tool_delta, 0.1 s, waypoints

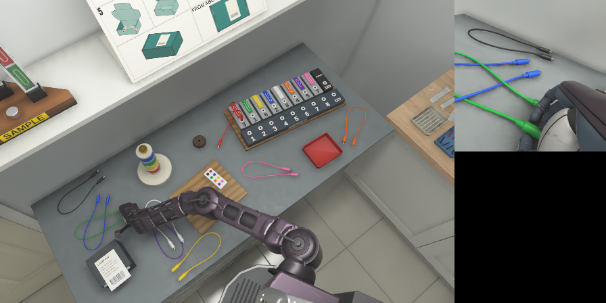R -415 1260 304, -30 94 -17, -49 1 87, 11, tips 14 23 90, 14 57 91, 5 36 62, -8 34 55, -18 33 50. Base. Camera 1261, -2 91 42, 100 2 0

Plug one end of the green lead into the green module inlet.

R499501503500500500501t500500500i500500500m500500499r500500498l500499499 B500500500
